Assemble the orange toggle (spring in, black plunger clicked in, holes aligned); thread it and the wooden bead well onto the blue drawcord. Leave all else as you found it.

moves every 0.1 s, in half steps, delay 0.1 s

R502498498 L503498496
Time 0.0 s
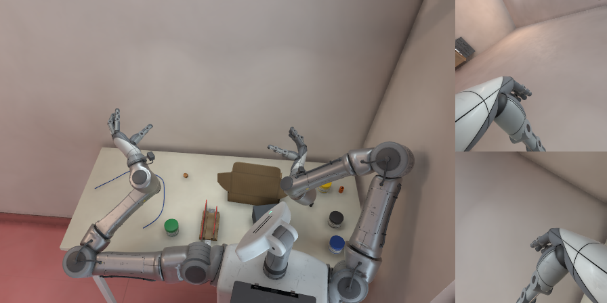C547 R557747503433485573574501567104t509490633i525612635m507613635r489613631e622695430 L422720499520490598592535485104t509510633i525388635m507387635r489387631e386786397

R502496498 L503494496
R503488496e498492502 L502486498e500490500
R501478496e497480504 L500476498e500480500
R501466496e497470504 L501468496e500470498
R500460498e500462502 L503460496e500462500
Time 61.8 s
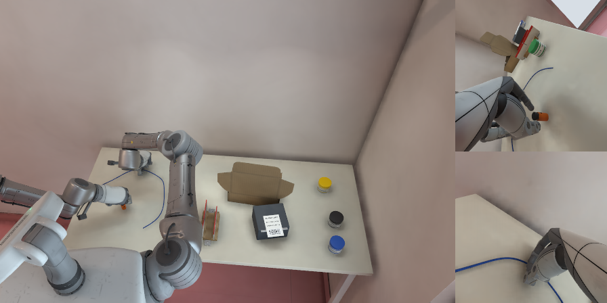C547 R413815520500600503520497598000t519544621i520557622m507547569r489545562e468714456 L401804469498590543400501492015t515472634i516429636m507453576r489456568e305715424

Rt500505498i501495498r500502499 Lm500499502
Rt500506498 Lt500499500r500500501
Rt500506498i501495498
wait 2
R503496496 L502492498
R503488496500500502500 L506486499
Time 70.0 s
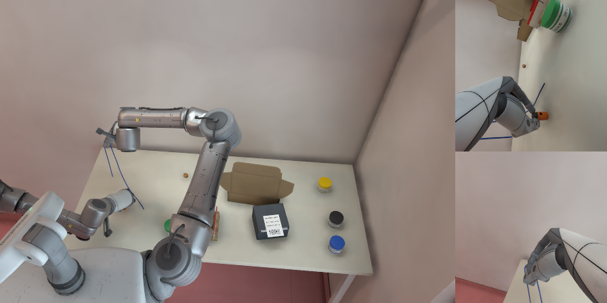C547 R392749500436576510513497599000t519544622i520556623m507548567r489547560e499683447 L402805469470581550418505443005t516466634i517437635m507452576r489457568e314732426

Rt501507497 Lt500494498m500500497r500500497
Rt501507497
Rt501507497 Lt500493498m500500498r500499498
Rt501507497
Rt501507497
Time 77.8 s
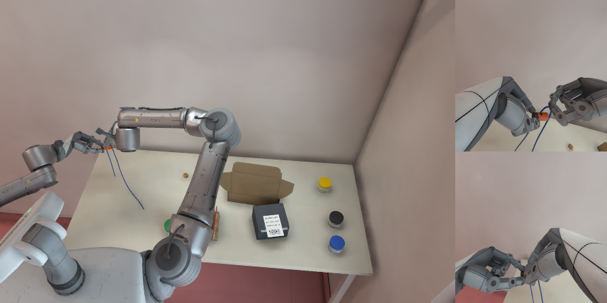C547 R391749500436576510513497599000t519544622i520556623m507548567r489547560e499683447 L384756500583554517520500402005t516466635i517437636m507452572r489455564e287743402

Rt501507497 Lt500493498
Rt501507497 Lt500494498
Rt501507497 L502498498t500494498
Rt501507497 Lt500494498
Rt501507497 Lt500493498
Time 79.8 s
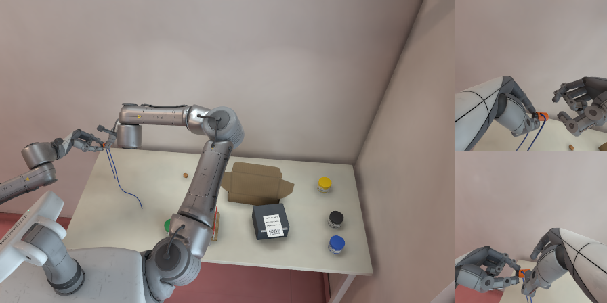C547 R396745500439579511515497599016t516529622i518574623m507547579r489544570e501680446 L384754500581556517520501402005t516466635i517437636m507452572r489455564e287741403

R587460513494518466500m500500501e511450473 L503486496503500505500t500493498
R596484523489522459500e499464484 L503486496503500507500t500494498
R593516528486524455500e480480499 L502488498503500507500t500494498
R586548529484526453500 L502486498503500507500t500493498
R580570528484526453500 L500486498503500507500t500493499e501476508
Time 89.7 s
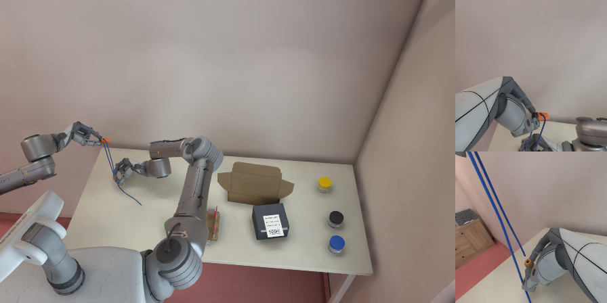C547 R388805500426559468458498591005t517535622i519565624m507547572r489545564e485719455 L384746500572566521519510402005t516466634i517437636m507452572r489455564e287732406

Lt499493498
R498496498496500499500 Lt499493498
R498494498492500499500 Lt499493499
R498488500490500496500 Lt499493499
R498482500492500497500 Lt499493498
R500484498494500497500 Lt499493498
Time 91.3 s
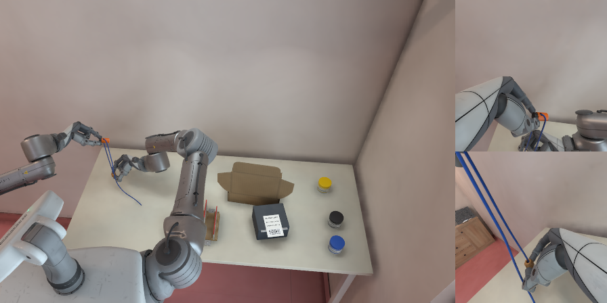C547 R388800500428559463458505591005t517535622i519565624m507547572r489545564e480711455 L384746500572566521519510402005t516466634i517437636m507452572r489455564e287732406

Lt499493498
Lt499493498
Lt499493498
R500492498 Lt499493498
R500484498 Lt499493498
R500478498 Lt499493498
R500478498 Lt499493498
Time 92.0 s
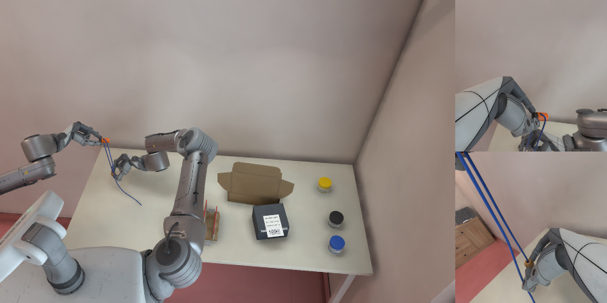C547 R387799500428559463458505591005t517535622i519565624m507547572r489545564e481710455 L384746500572566521519510402005t516466634i517437636m507452572r489455564e287732406

R502472498502500500500 Lt499493498
R502464498 Lt499493498
R500446498504500501500 Lt499493498
R500430498506498503500 Lt499493498
R501424496 Lt499493498
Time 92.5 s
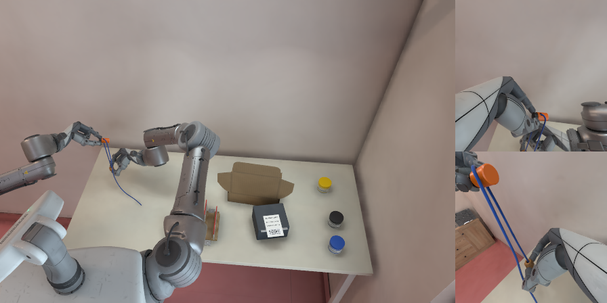C547 R387789501427559465459503591005t517535622i519565624m507547572r489545564e482703455 L384746500572566521519510402005t516466634i517437636m507452572r489455564e287732406

R501428496 Lt499493498
R502442498 Lt499493498
R501462496500500500500 Lt499493498
R501482496 Lt499493498
R500490498 Lt499493499
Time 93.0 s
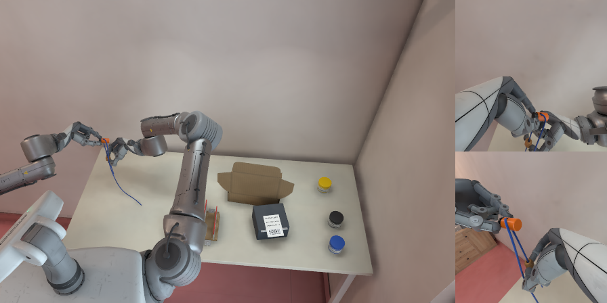C547 R387775500427559465458502591005t517535622i519565624m507547572r489545564e484690453 L384746500572566521519510402005t516466634i517437636m507452572r489455564e287732406

R502496498 Lt499493499
Lt499493498
Lt499493498
Lt499493498
Lt499493498
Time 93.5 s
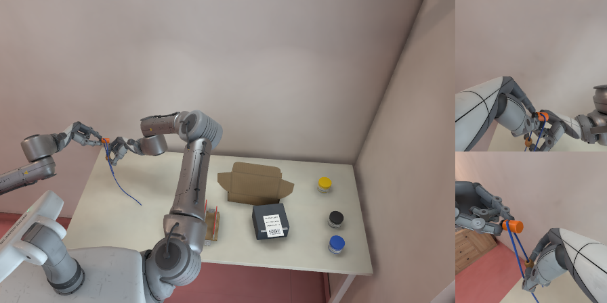C547 R388774500427559465458502591005t517535622i519565624m507547572r489545564e484689452 L384746500572566521519510402005t516466634i517437636m507452572r489455564e287732406

Lt499493498
Lt499493498
Lt499493498
Lt499493498
Lt499493498
Lt499493498
R505506497502500498500 L503512496500500502500t499493498
R511516496503500496500 L505530495498500502500t499493498
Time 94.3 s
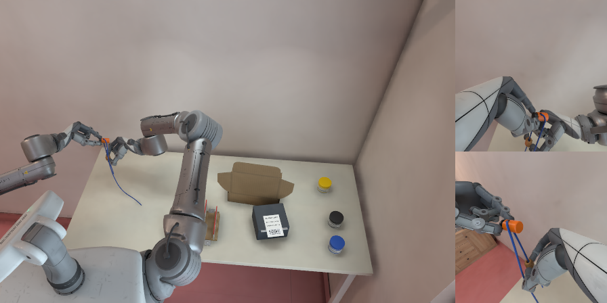C547 R388774500427559465458502591005t517535622i519565624m507547572r489545564e484689452 L384746500572566521519510402005t516466634i517437636m507452572r489455564e287732406

R521530494505500493500 L508556491t499493498
R528540491508500489500 L508576487498500502500t499493498
R532550489508500487500 L511590486t499493498e512558492
R537558488509500485500 L511594486498500502500t499493498e514558490
R539560486509500485500 L509594485498500502500t499493498
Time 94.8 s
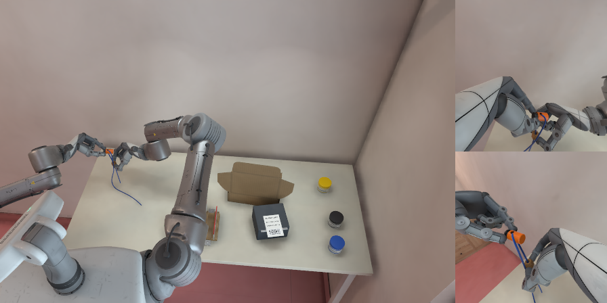C547 R393783499432566468458500591005t517535622i519565624m507547572r489545564e487693453 L385762498571567520519508402005t516466634i517437636m507452572r489455564e288742404

R539560488509500485500 L509594485497500504500t499493498
R537562488509500485500 L511596486497500504500t499493498
R537562488509500485500 L510596488498500502500t499493498
R533558487506500487500 L508594487498500502500t499493498e523558484
R528552489506500487500 L508592487498500502500t499493498e523552484
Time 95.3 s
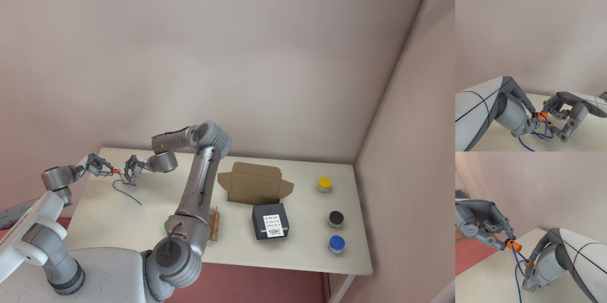C547 R403800497441576474458498591005t517535622i519565624m507547572r489545564e492701453 L388788495570569518519506402005t516466634i517437636m507452572r489455564e293759399

R522542492506500491500 L506578491t499493498
R515530495505500493500 L506564491498498502500t499493498
R511524494 L503544494t499493498
R505516497 L501528496t499494498
R503510496 L498516498t499494498
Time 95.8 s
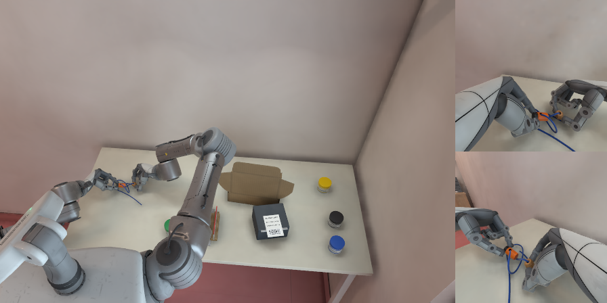C547 R409811496447582477458498591005t517535622i519565624m507547572r489545564e495708453 L389807493569571517519504402005t516466634i517437636m507452572r489455564e298770395

Lt499493499
R500498498 Lt499493499
Lt499493498
Lt499493498
Lt499493498
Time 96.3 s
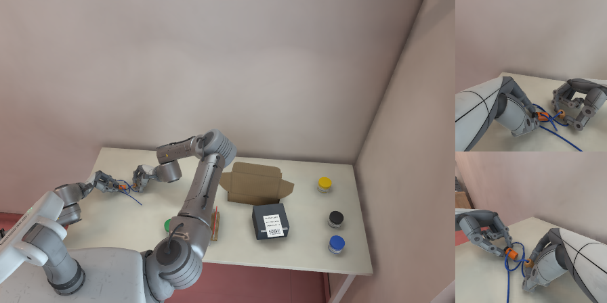C547 R409813496447582477458498591005t517535622i519565624m507547572r489545564e495709453 L389809493569571517519504402005t516466634i517437636m507452572r489455564e299772395

Lt499493498
Lt499493498
Lt499493498
Lt499494498
Lt498494498
Lt499493498
Lt499493498
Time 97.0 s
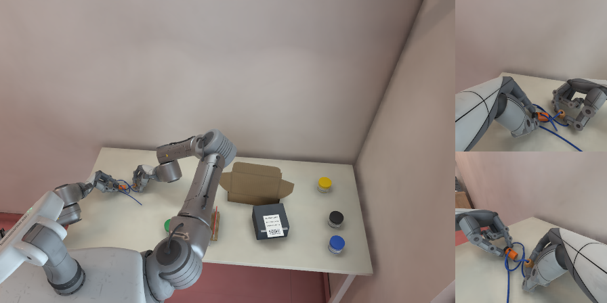C547 R409813496447582477458498591005t517535622i519565624m507547572r489545564e495709453 L389809493569571517519504402005t516466634i517437636m507452572r489455564e299772395

Rt500503499i500497499 Lt499496499i500504499
Rt500501500i500499500 Lt500499500i500501500
Rt500499500i500501500 Lt500501500i500499500
hold
Rt500499500i500501500 Lt500501500i500499500
Rt500499500i500501500 Lt500501500i500499500
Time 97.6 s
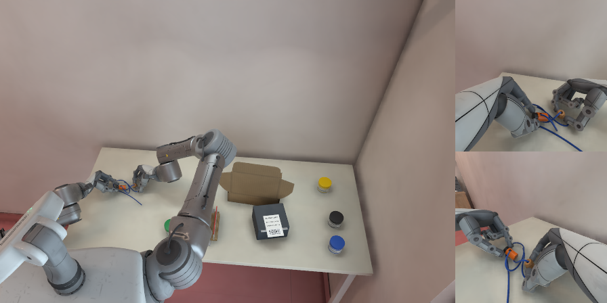C547 R409813496447582477458498591007t517534622i518567624m507547572r489545564e495709453 L389809493569571517519504402007t516467634i517436636m507452572r489455564e299772395

Rt499495500i499504500 Lt499504500i499496500
Rt499494500i499507500m500500504r500499503 Lt499506500i499491499m500500502r500501503
Rm500500506r500499505 Li499492499m500501506r500501505
Rt500498500m500500506r500499505 Lt500502500r500501505
Rm500500504r500500504 Lt500499500i500499500r500501504
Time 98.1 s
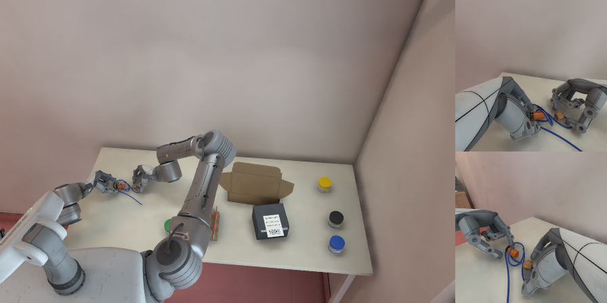C547 R409813496447582477458498591016t516528622i517573624m507547575r489544567e495709453 L389809493569571517519504402016t515473634i516428635m507453575r489456567e299772395

Lm499500502
R504492499m500500502 L494492497m499500502r500500502
R513474504r500500501 L483476495t500499500r500500501
R525450510 L467456494
R536424514 L451432491e449436501
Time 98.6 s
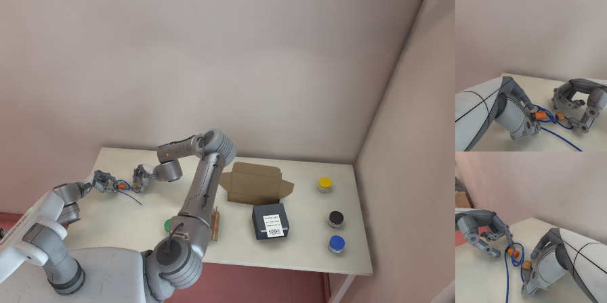C547 R410811496447582477458498591017t516528622i517574624m507547580r489544571e496707453 L388807493569571517519504402015t515472634i516427635m506454579r489456571e297770394

R542408515 L443418490500502500500
R544404518 L443412490
R536416512 L453424492
R527438511 L467442494
R515462505 L480464497
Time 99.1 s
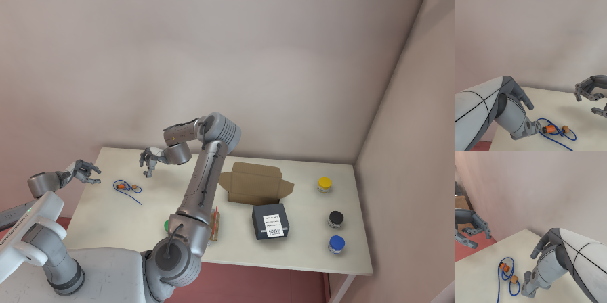C547 R420789501447582478458497591017t516528622i517574624m507547580r489543571e498686449 L374788491569571517519505402015t515471634i516427635m506454579r489457571e283753392

R508482501
hold
hold
L500498498
R500498498
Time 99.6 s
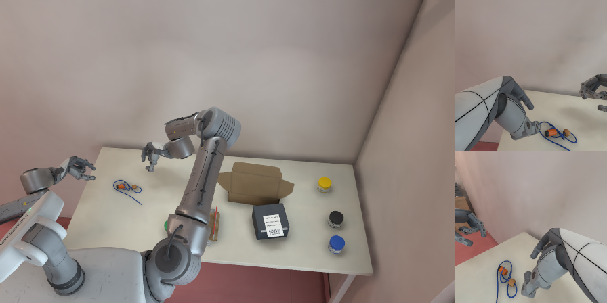C547 R422785502447582477458498591017t516528622i517574624m507547580r489543571e497681447 L372784491569571516519504402015t515471634i516427635m506454579r489457571e281748392

hold
hold
hold
hold
hold
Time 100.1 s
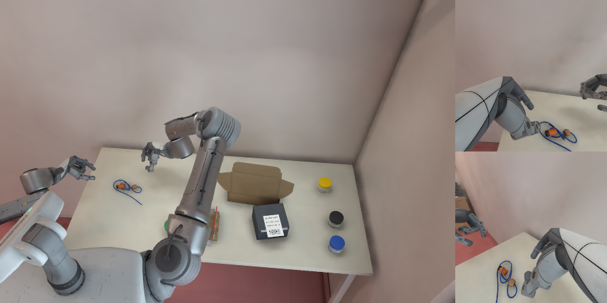C547 R422785502447582477458498591017t516528622i517574624m507547580r489543571e497681447 L371784491569571516519504402015t515471634i516427635m506454579r489457571e281748391

done
